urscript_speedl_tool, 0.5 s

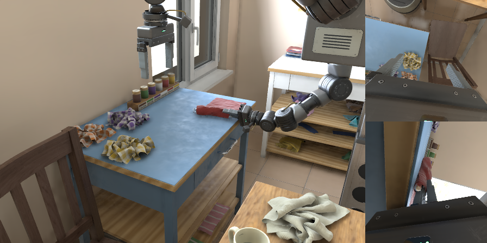R 199 599 1368, -86 1 52, -26 -87 -42, 6. L -72 248 877, 0 100 0, -51 0 -86, 110. Base. Camera 1385, 0 43 90, 100 1 0

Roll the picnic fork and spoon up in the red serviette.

speedl(in_tool([-0.010, -0.006, 0.000, -0.01, 0.00, 0.69]), a=5) # right
rq_move(242) # right
speedl(in_tool([0.000, 0.000, 0.000, 0.00, 0.00, 0.00]), a=5) # left
rq_move(0) # left
set_base([0.000, 0.000, 0.000])
